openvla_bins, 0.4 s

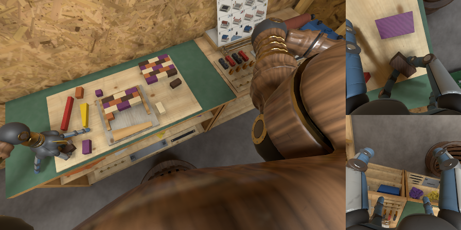R 680 31 656, 0 42 91, -100 -9 4, 195, tips 0 -110 179, 109 0 179, 0 109 179, -109 0 179. L -563 186 792, 0 42 91, 74 61 -29, 32, tips 0 26 179, 145 0 158, 0 -25 179, -145 0 158. Base. Camera 836, 0 -42 -91

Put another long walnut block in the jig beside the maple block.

128 128 128 128 128 128 255 128 128 128 128 128 128 128 128 128 128 128 128 130 114 102 128 128 128 20 128 123 126 119 128 134 128 134 125 137 128 134 128 128 128
